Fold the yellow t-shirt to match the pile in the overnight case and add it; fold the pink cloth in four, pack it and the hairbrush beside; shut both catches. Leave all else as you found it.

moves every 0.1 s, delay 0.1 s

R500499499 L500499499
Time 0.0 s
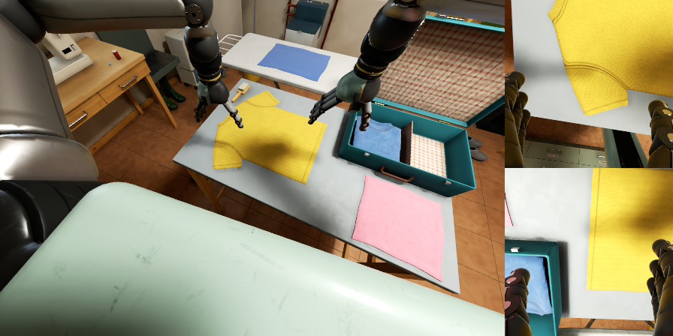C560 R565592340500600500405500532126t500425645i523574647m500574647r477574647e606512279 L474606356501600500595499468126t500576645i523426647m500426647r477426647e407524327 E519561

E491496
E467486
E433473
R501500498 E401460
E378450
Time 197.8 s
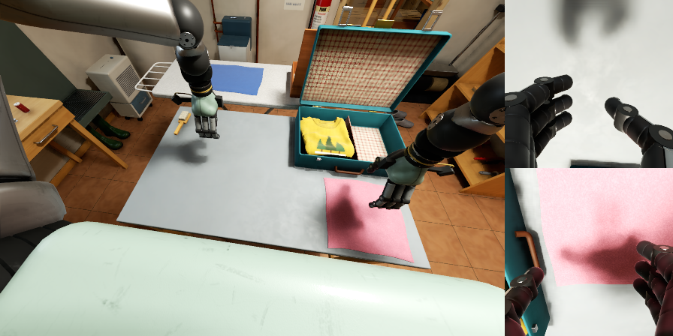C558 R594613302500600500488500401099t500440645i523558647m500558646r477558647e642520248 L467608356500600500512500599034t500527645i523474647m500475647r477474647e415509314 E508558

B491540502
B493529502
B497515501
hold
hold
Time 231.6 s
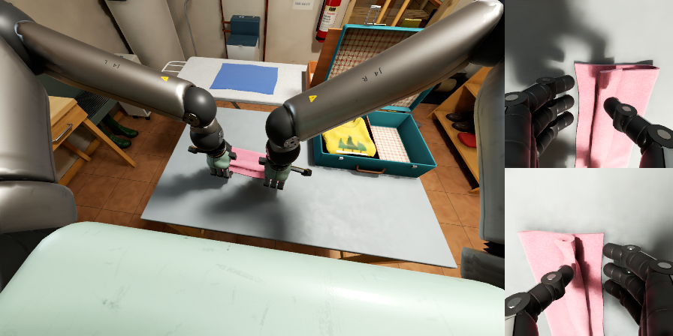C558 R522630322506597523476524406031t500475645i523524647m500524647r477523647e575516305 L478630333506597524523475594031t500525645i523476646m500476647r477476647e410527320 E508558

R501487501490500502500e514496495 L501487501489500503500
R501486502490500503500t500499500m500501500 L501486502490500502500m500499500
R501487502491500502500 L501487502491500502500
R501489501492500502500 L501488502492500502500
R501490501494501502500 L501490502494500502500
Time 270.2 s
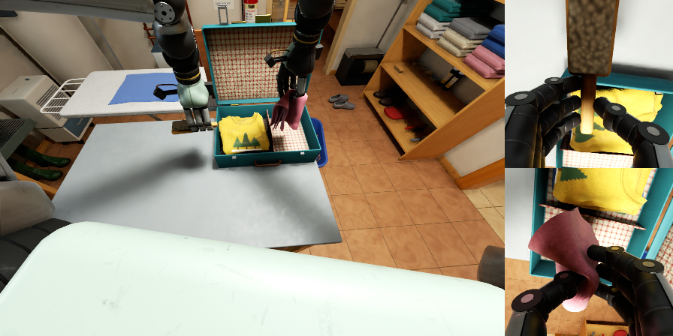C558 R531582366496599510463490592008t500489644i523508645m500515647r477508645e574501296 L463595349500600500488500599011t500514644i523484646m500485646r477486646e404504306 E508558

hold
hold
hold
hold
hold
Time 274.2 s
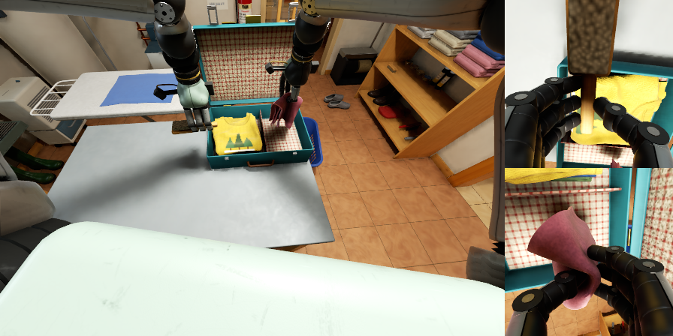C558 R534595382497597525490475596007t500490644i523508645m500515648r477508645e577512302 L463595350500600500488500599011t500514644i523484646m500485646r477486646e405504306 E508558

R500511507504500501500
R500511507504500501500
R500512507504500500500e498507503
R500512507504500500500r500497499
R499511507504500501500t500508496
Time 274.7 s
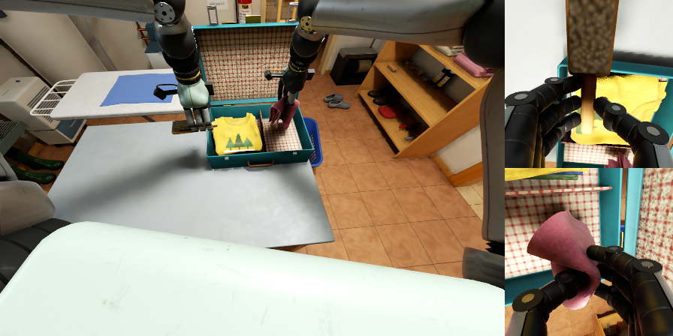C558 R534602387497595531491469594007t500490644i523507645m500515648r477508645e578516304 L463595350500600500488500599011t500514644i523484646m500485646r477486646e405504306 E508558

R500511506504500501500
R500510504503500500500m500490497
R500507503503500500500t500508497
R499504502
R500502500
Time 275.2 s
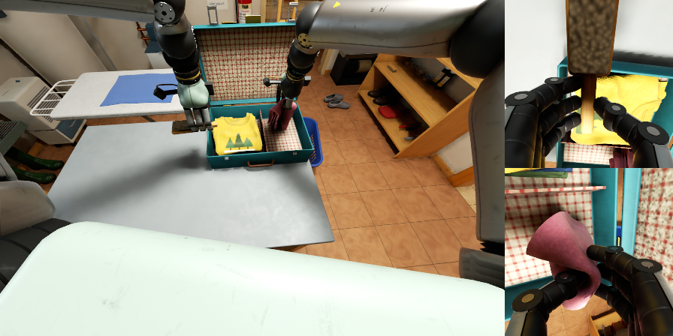C558 R533607391496593537491463592007t500490644i523507645m500515648r477508646e578520305 L463595350500600500488500599011t500514644i523484646m500485646r477486646e405504306 E508558

Ri500498499
hold
hold
hold
hold
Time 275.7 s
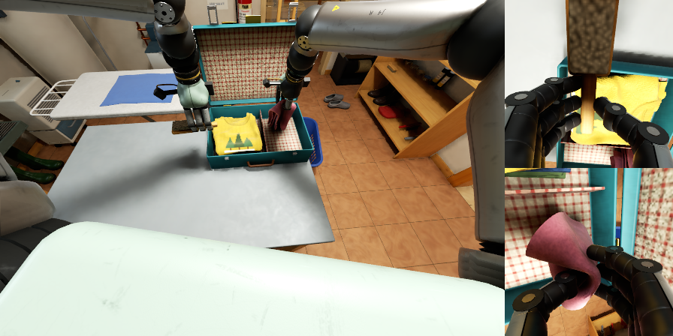C558 R533608392496593537491462592007t500490644i523507645m500515648r477508646e578521306 L463595350500600500488500599011t500514644i523484646m500485646r477486646e405504306 E508558

hold
hold
hold
hold
hold
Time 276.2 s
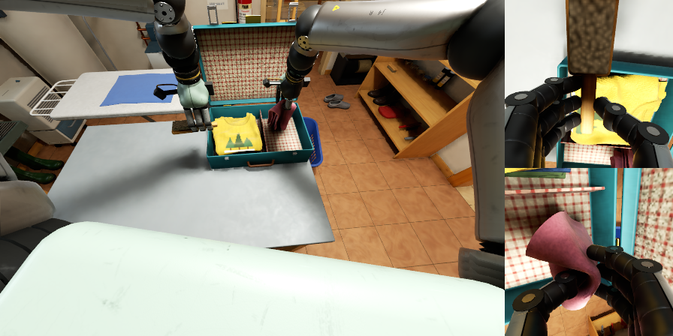C558 R533608392496593537491462592007t500490644i523507645m500515648r477508646e578521306 L463595350500600500488500599011t500514644i523484646m500485646r477486646e405504306 E508558

hold
R500498498500498499500
R500497498500495498500
R501497497499492497500
R501497497499489496500
R501496497499487496500r500497499
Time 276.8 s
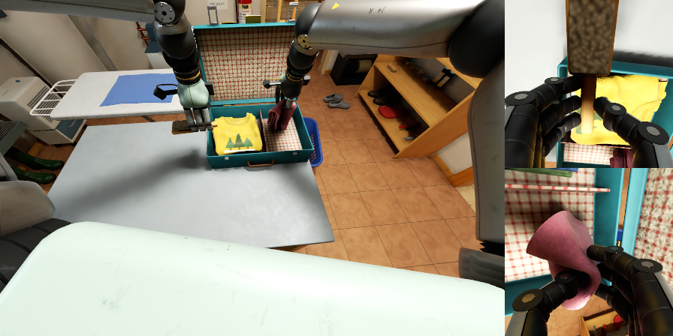C558 R533607391496593536481464591007t500490644i523507645m500515648r477508646e578520305 L463595350500600500488500599011t500514644i523484646m500485646r477486646e405504306 E508558

R501495497499485495500
R501495497499484494500e491493499
R500496496498484494500
R500496496498483494500
R500496497498484494500
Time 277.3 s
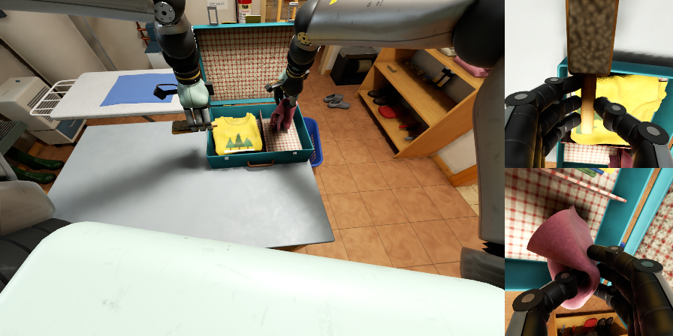C558 R533606390496595532452470582007t500490644i523507645m500515648r477507645e575516305 L463595350500600500488500599011t500514644i523484646m500485646r477486646e405504306 E508558

R501497498499484494500
R501497497499484494500e495503502
R500497497499484495500
R500498497499484495500
R501498497499483495500
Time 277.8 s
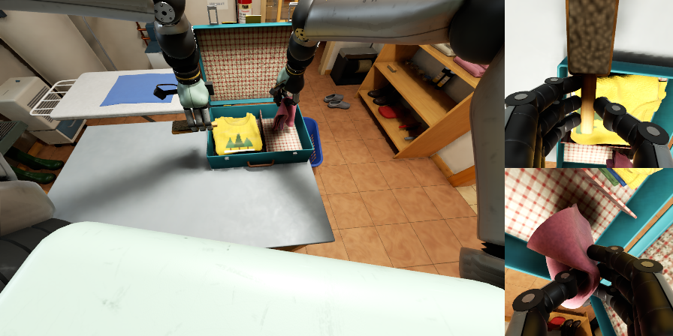C558 R533605389497596529426478564007t500490644i523507645m500515648r477507645e573515305 L463595350500600500488500599011t500514644i523484646m500485646r477486646e405504306 E508558

R501498498499483495500e497504502
R501498498500484496500
R501499498500484496500
R501498497499483495500
R500497497499483495500e495504502
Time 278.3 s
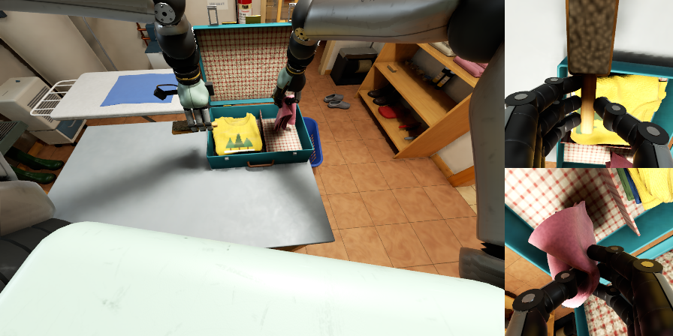C558 R533604389496596527409486538007t500490644i523507645m500515648r477506645e572515304 L463596350500600500488500599011t500514644i523484646m500485646r477486646e405504306 E508558

R500498498500484496500
R501499498500484496500
R500498498499483495500t500509496
R500498498499483495500e494506503
R500499498500484495500
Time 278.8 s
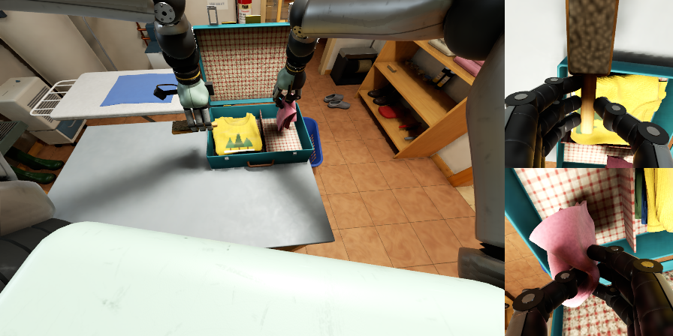C558 R532604388497597524400495507007t500490644i523507645m500515648r477506645e569514304 L463595350500600500488500599011t500514644i523484646m500485646r477486646e405504306 E508558

R501500498500484496500
R501499498500484496500e496504502
R501499498501484495500
R500499499501483495500
R499499499501483496500e497502502
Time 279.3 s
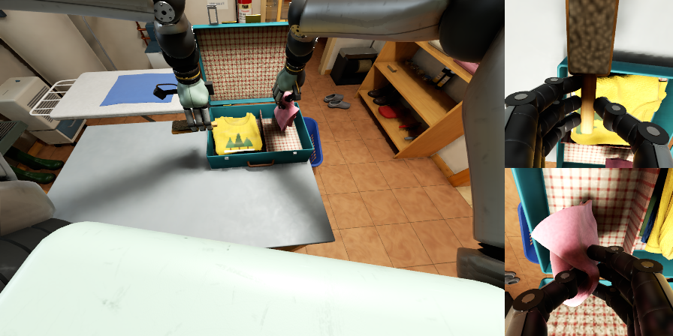C558 R532604388498597524403504477007t500490644i523507645m500515648r477506645e569515305 L463595350500600500488500599011t500514644i523484646m500485646r477486646e405504306 E508558

R500499499501484496500
R500500500501484496500
R500500500501483496500e497503501
R500500500501483496500
R500500500502484496500e500506503
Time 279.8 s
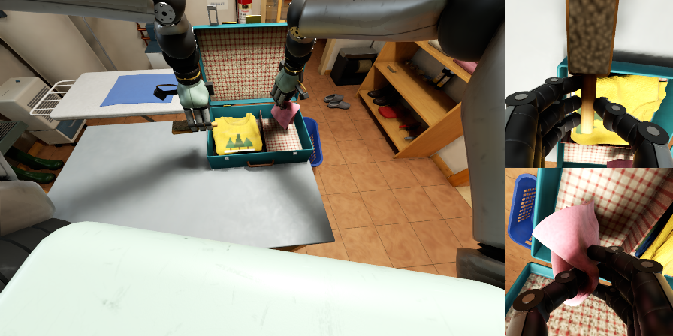C558 R532604389498597525415512448007t500490644i523507645m500515648r477506645e568514305 L463596350500600500488500599011t500514644i523484646m500485646r477486646e405504306 E508558

R500499500502484496500
R500500500501483495500
R500500500501483495500e496504502
R500499500501484496500
R501500500501484496500
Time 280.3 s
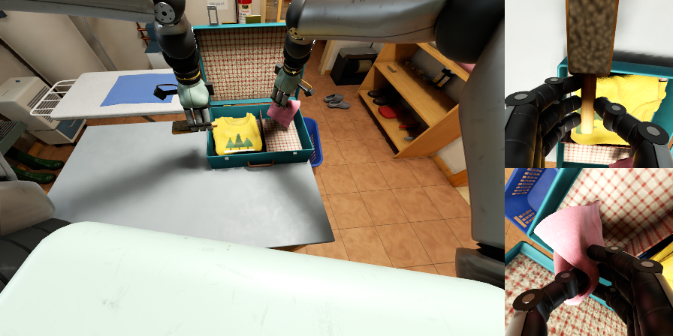C558 R531604390498596527437519425007t500490644i523507645m500515648r477506645e568515305 L463596350500600500488500599011t500514644i523484646m500485646r477486646e405504306 E508558

R500500501502483495500e499505502
R500500501503483495500
R500501501502484495500
R500501501502484495500
R500500501502484495500e499506502
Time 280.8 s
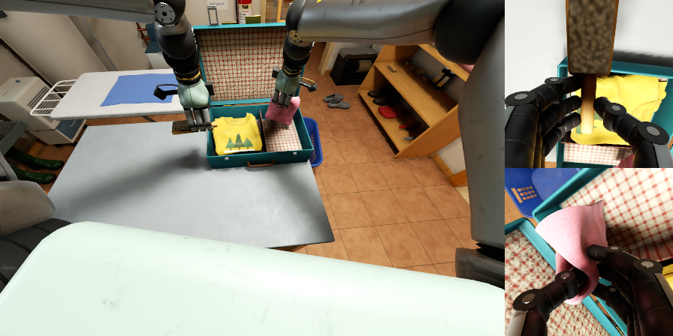C558 R531605391498596529465527410007t500490644i523507645m500515648r477506645e568516305 L463596350500600500488500599011t500514644i523484646m500485646r477486646e405504306 E508558

R500500502503484495500
R500501502503484495500i500497499
R500501502502484495500 Lt500488495i500505499
R500501502502485496500e501507503
R500500502502487496500
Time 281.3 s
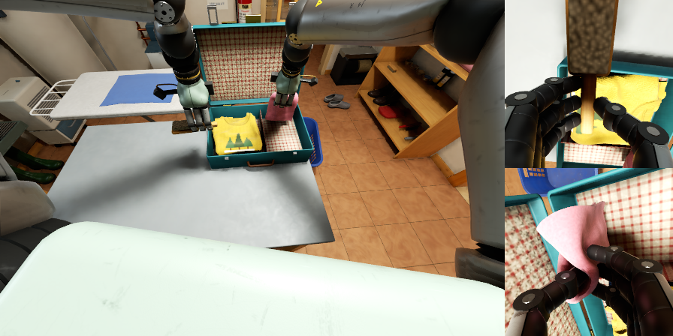C558 R530606393498595532496532405007t500490644i523507645m500515648r477506645e568516305 L463595350500600500488500599011t500514644i523484647m500485646r477486646e405504306 E508558

R501501501501491497500e500508503
R500500501501494498500
R501500499501497499500
hold
hold
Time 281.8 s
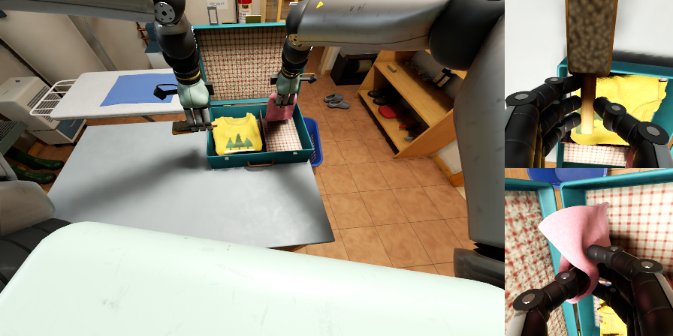C558 R530607394497594534509534406007t500490644i523507645m500515648r477506645e569518306 L463595350500600500488500599011t500514644i523484647m500485646r477486646e405504306 E508558

hold
R501499499
hold
R501499498500499500500
hold
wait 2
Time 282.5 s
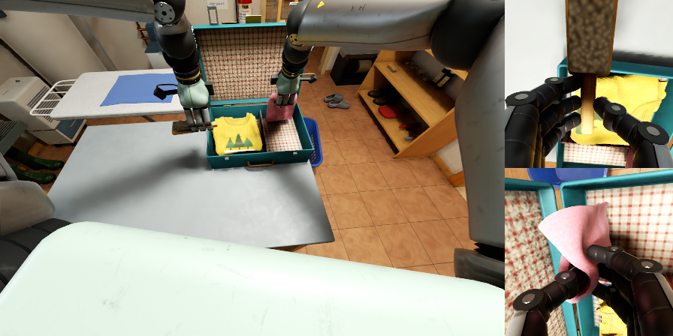C558 R530606394497594534510534406007t500490644i523507645m500515648r477506645e570518306 L463595350500600500488500599011t500514644i523484647m500485646r477486646e405504306 E508558

hold
R501500499
R501502499501500500500
R501504498502500501500
R502505497503500501500
R503506497504499501500
R502508497504499501500
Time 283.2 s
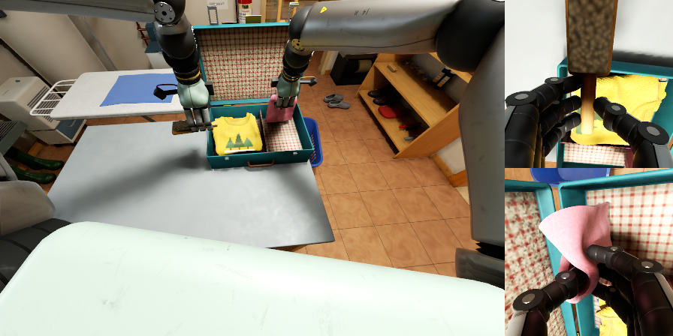C558 R531609394496593537509537408007t500490644i523507645m500515648r477506645e572518306 L463595350500600500488500599011t500514644i523484647m500485646r477486646e405504306 E508558

R502508497504500500500
R501506496504500500500
R501505495504500501500 Li500506498
R501506493503500501500
R501506492503500500500
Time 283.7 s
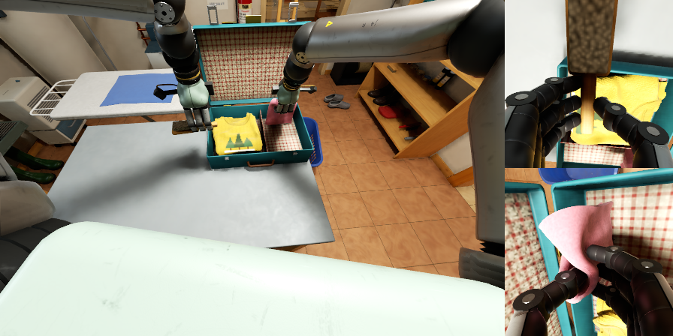C558 R531613392495590543509544410007t500490644i523507645m500514648r477506645e577519305 L463595350500600500488500599011t500514644i523484647m500485646r477486646e405504306 E508558

R502506493503500500500
R502506492503500500500
R501506491503499500500
R501505492503499501500
R502505492503500501500
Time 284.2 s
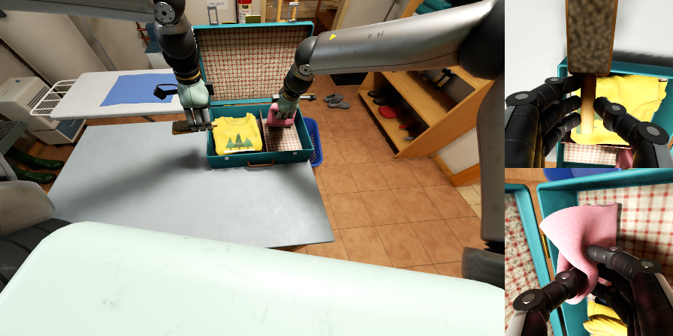C558 R531617389495588548510548413007t500490644i523507645m500514648r477506645e581520305 L463595350500600500488500599011t500514644i523484647m500485646r477486646e405504306 E508558

R502506492e508510501
R501506493502500500500e508512502
R501506493e506509501
R501505493502500500500
R501505492
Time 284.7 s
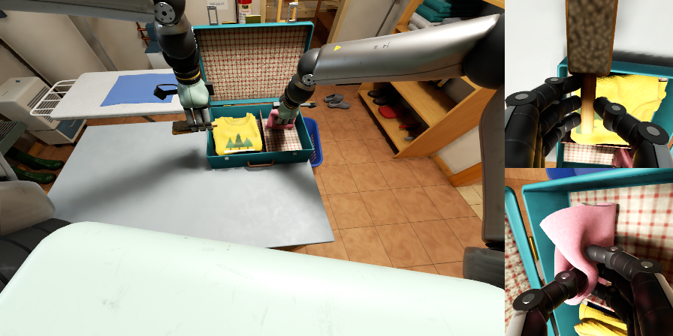C558 R532620386494586551509551415007t500490644i523507645m500514648r477506645e586523304 L463595350500600500488500599011t500514644i523484647m500485646r477486646e405504306 E508558

R501505492501500500500
R501505492502500500500
R501506492
R501505493
R501503494501500500500
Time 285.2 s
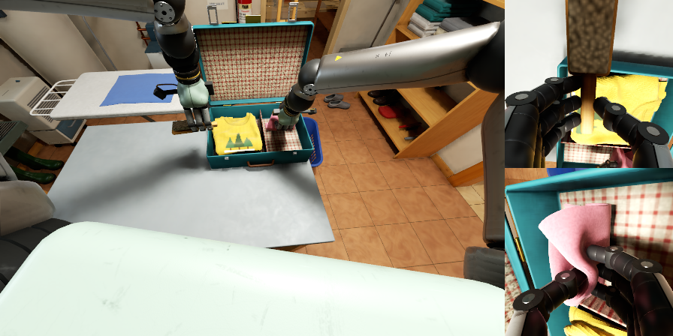C558 R532623382494585553509553416007t500490644i523507645m500514648r477506645e588525304 L463595350500600500488500599011t500514644i523484647m500485646r477486646e405504306 E508558

R501502496
R501502496
hold
R501499499501500500500
hold
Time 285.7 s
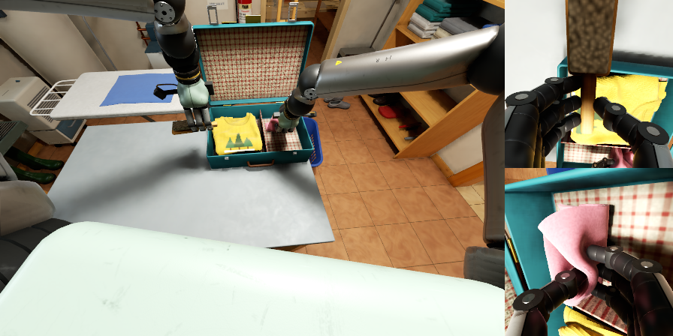C558 R532625381495584554509554416007t500490644i523507645m500514648r477506645e589525304 L463595350500600500488500599011t500514644i523484647m500485646r477486646e405504306 E508558

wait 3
R500500498
R500500496
R501501495
R501501495
R501502494
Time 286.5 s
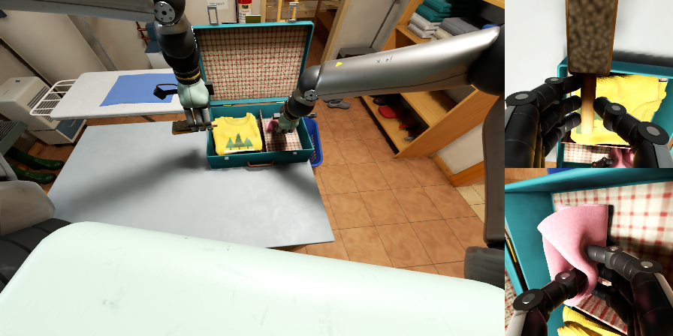C558 R532625380495584554509555417007t500490644i523507645m500514648r477506645e589525304 L463595350500600500488500599011t500514644i523484647m500485646r477486646e405504306 E508558

R501502493
R501502494
R501502494
R501503494
R501503494
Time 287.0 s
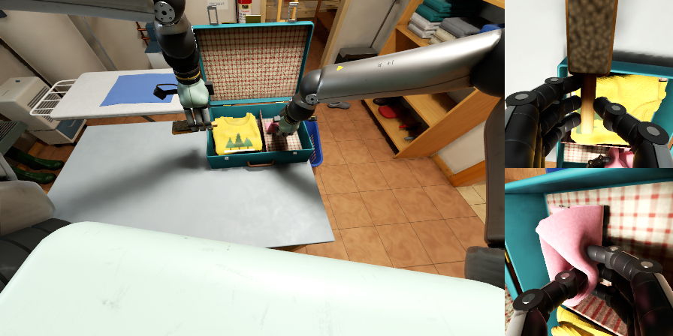C558 R533627377495584554509555417007t500490644i523507645m500514648r477506645e590526304 L463595350500600500488500599011t500514644i523484647m500485646r477486646e405504306 E508558

R501502494 Li500507497m500507497r500507498
R501502494
R501502494
R500502494
R500502494
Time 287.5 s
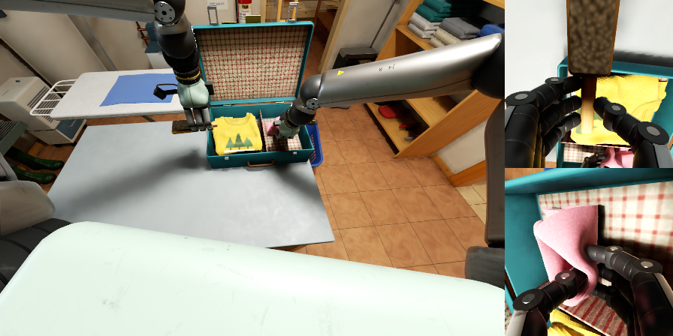C558 R533628375495584554509554417007t500490644i523507645m500514648r477506645e591527303 L463595350500600500488500599011t500514644i523484646m500485646r477486646e405504306 E508558

R501503494
R501503494
R501502494499500500500
R501502495498500500500
R500502495
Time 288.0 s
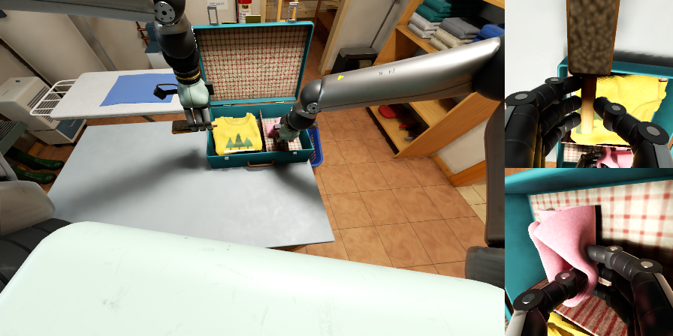C558 R533630372495584554509554416007t500490644i523507645m500514648r477506645e592527303 L463595350500600500488500599011t500514644i523484646m500485646r477486647e405504306 E508558

R500502494498500500500
R501502494
R501502495499500500500
R501503494498500500500
R501502495
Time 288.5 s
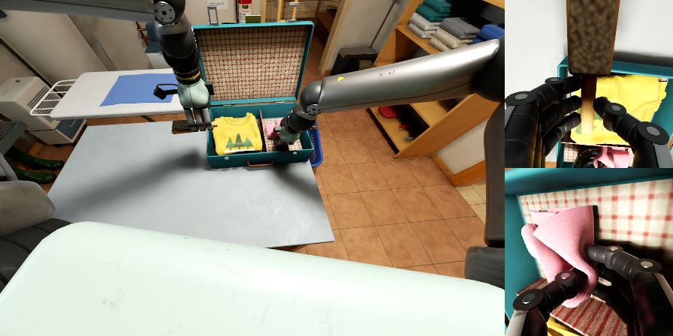C558 R533632370495586551508551415007t500490644i523507645m500514648r477506645e592528303 L463595350500600500488500599011t500514644i523484646m500485646r477486647e405504306 E508558

R501502495499500500500
R501502495499500500500
R501501496499500500500
R501500497
R500500498
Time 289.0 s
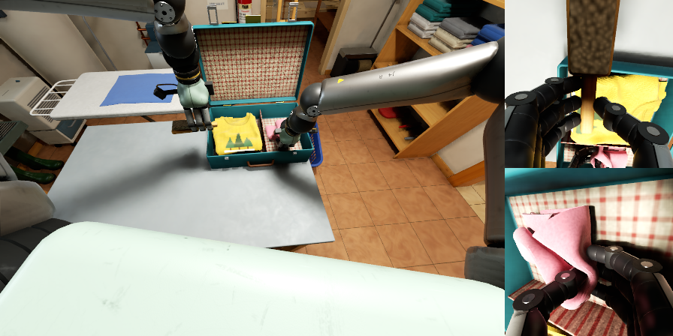C558 R534634367495587549508549413007t500490644i523507645m500514648r477506645e593528303 L463595350500600500488500599011t500514644i523484646m500485646r477486647e405504306 E508558

hold
hold
hold
R500499499499499500500t500508497m500491497
R501499499498499499500t500507497i500499499
R501499498497500499500t500506498i500499500m500492497r500499500
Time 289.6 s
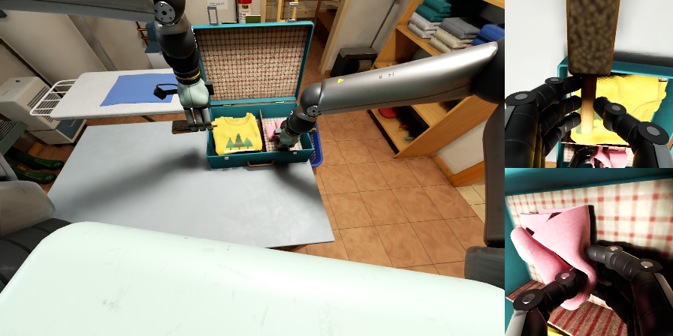C558 R534634367494588548509548413007t500490644i523507645m500514648r477506645e593529303 L463595350500600500488500599011t500514644i523484646m500485646r477486647e405504306 E508558

R500499497495500499500t500503499i500501500m500493498r500502501
R500499497494500499500t500498500i500504501m500497498r500505501e493497502
R501499498493500499500t500497501i500505501m500498499r500506501
R501499498492500499500t500495501i500506501m500498498r500507501
R501499497491500499500t500495501r500506501
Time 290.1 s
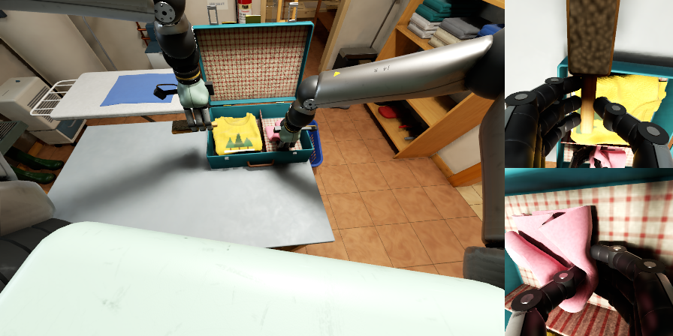C558 R534634366496592538510538408010t500487645i523511646m500515648r477511646e590527304 L463595350500600500488500599011t500514644i523484646m500485646r477486647e405504307 E508558

R501499496492500499500t500495500i500503500m500499498r500505500
R501499497492500499500t500495500i500502500m500500499r500502500
R500498497492500499500t500495500i500502500m500502499r500502500
R500498497492500499500i500502500m500503500
R501498497492500499500t500496500i500503500m500504501r500503500
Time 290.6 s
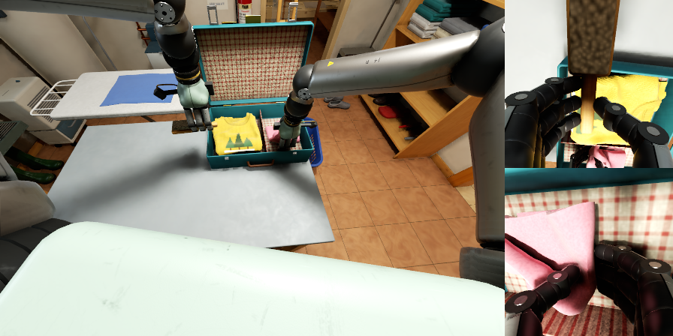C558 R534634365498597523510523403017t500480645i523516647m500515646r477516647e586527306 L463595350500600500488500599011t500514644i523484646m500485646r477486647e405504306 E508558

R501499497492500499500t500499500m500503501r500502500
R500499496492500499500i500503500r500502500
R501498496493500499500m500501500
R501498495494500500500i500501500m500501500
R501498494494500500500
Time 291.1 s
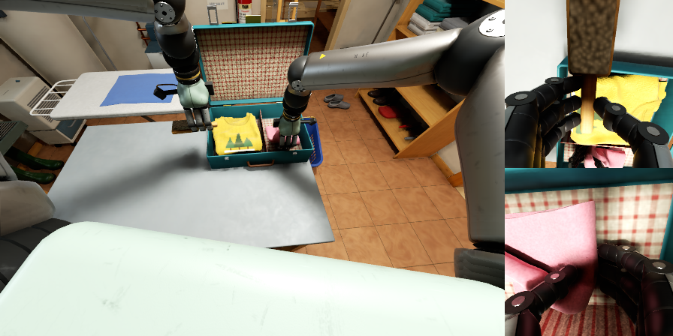C558 R534633363499600509511509401022t500478645i523519647m500518647r477519647e581528307 L463595350500600500488500599011t500514644i523484646m500485646r477486647e405504306 E508558

R501499494495500500500
R501499494496500499500
R501499494496500499500 Li500505499r500508497
R501499495
R501499497499500500500
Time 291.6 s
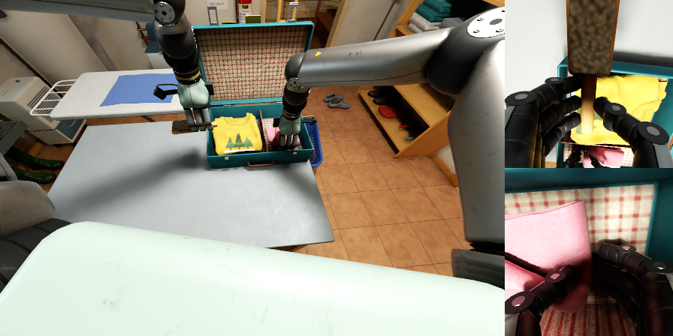C558 R534633360500600500511500401023t500478645i523519647m500519647r477519647e578528308 L463595350500600500488500599011t500514644i523484647m500485646r477486646e405504306 E508558

Rt500501499
R501499499 Li500506497r500507497
Rt500502499
Rt500501500
R501498499
R501496499500501500500
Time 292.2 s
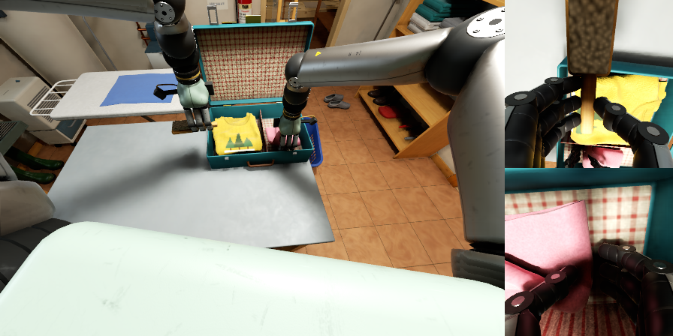C558 R534633360500600500511500401021t500480645i523519647m500519647r477519647e578528308 L463595350500600500488500599011t500514644i523484646m500485646r477486646e405504306 E508558

R501492499
R500488499500502500500
R500486499500502500500i500499500m500499500r500499500
R501485499500502500500
R501485499500505500500t500501500
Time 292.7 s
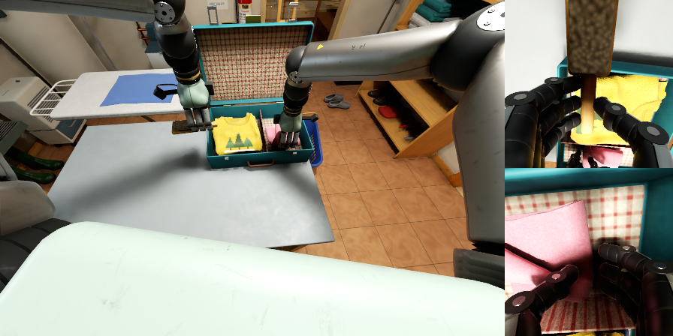C558 R534629360500600500508500400021t500480645i523519647m500519647r477519647e578526307 L463595350500600500488500599011t500514644i523484646m500485646r477486646e405504306 E508558

R501486500500510500500t500505499i500497499m500497499r500497499
R501487502500514500500t500500501i500499500m500499500r500499500
R501488503500516500500t500503499i500498499m500498499r500498499e496497500
R501488504500517500500t500500501i500499500m500499500r500499500
R501489505500517500500t500502499
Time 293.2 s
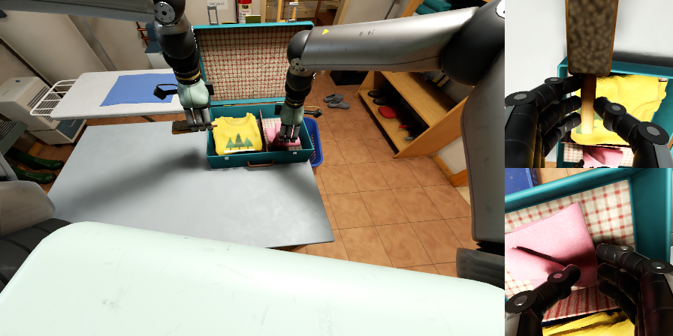C558 R534622361500600500488500401017t500482645i523517646m500517646r477517646e578523306 L463595350500600500488500599011t500514644i523484646m500485646r477486646e405504306 E508558

R501490505500517500500t500505499i500498500m500498500r500498500
R501492505500517500500t500501500
R501494506500517500500t500501500i500499500m500499500r500499500
R502496506500517500500t500504499i500498500m500498500r500498500
R501498505500517500500t500500501
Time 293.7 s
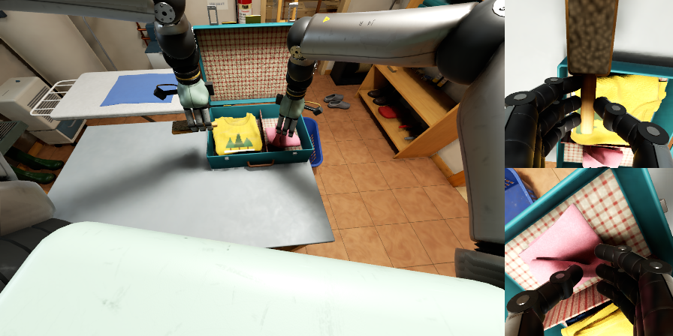C558 R535617365500600499457499410013t500484644i523515646m500515646r477515646e577523307 L463596350500600500488500599011t500514644i523484646m500485646r477486646e405504306 E508558

R501499505500517500500t500502500i500499500m500499500r500499500
R501499505501516500500t500499501e492504503
R502499505501517500500t500501500e491500502
R502499505500517500500t500504498i500498499m500498499r500498499e490501502
R501499505500517500500t500501500i500501500m500501500r500501500e491503502
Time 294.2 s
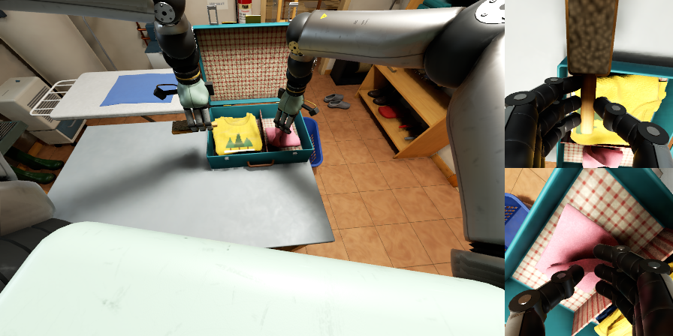C558 R535617369500600500431500428010t500486645i523514646m500514646r477513646e574525308 L463595350500600500488500599011t500514644i523484646m500485646r477486646e405504306 E508558

R501500505500517500500t500503499i500499500m500499500r500499500
R502500505500517500500t500499501i500500501m500501501r500500501
R502499506500517500500i500501500r500501500
R502499506501517500500t500503500i500499500m500499500r500499500e490502502
R501499505501516500500t500500501i500498500m500498500r500498500e491500501
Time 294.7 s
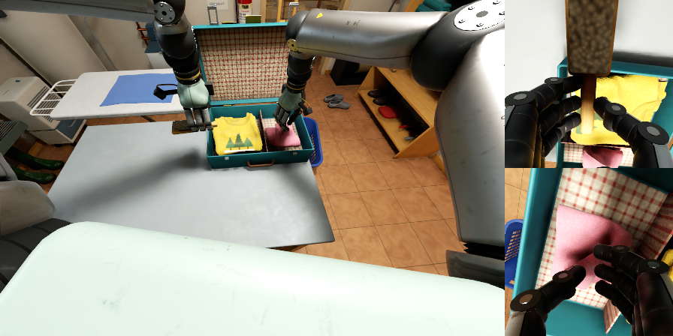C558 R536617372500600499411499454009t500487644i523513646m500514646r477513646e571527309 L463595350500600500488500599011t500514644i523484646m500485646r477486646e405504306 E508558

R501499505500516500500t500502499i500499500r500499500
R502499506500516500500t500498500m500499500
R502499505500514500500i500499500m500499500r500499500
R502500503500511500500t500499500i500501500r500501500
R501500501501508500500t500504499i500499500m500498500r500499500 Lt500487494i500506499m500506498
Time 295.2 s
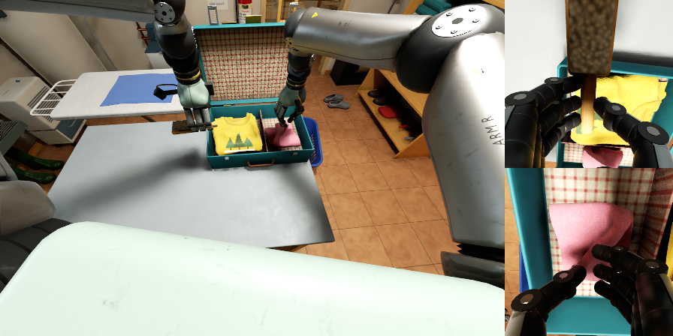C558 R536616376500600500402500482007t500488644i523512646m500512646r477512646e567528310 L463596350500600500488500599011t500514644i523484646m500485646r477486646e405504306 E508558

R501499500501505500500t500500501m500499500
R501499499500502500500t500501500
Rt500498501
Rt500499500
hold
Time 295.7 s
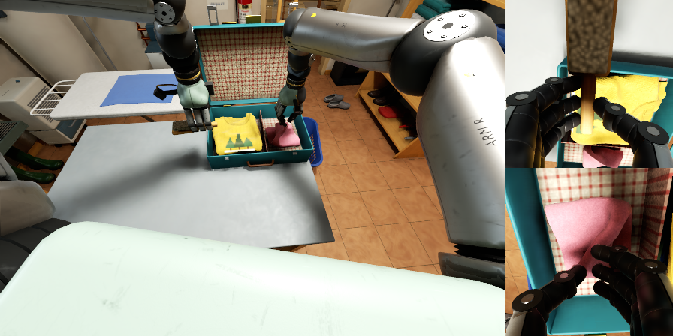C558 R536617377500600500401500490005t500488645i523511646m500511646r477511646e566529310 L463595350500600500488500599011t500513644i523483647m500485646r477486646e405504306 E508558

R501499498500501500500
R502501497500503500500
R503504497501505501500
R504506496501507502500
R505508495500509502500e507502500
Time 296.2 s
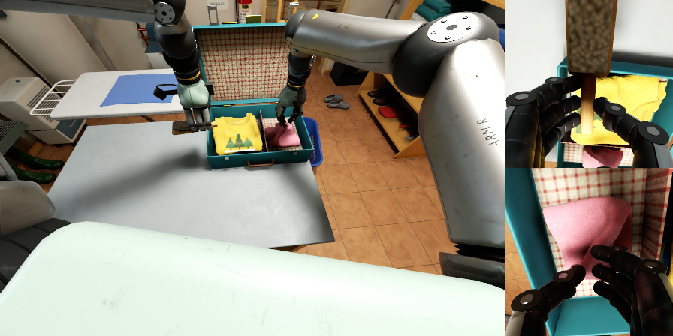C558 R537618377499600501400499495006t500487645i523511646m500511646r477511646e567530310 L463595350500600500488500599011t500513644i523483647m500485646r477486646e405504306 E508558

R505509495500511502500e507503500
R505509495500512502500e509506500
R505510494500512502500
R506510495501512502500
R505509495501510502500
